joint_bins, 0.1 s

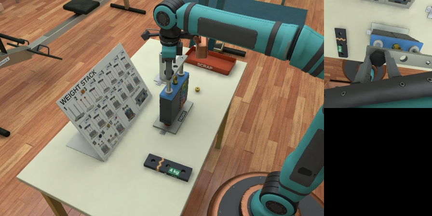R joints -39 -7 98 0 89 152, 473 329 296, 0 0 -100, 92 -39 0, 30. Base. Camera -282 629 914, 67 -24 -71, -34 -94 0

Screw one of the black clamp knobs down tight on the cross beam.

128 128 128 128 128 128 117 128 128 128
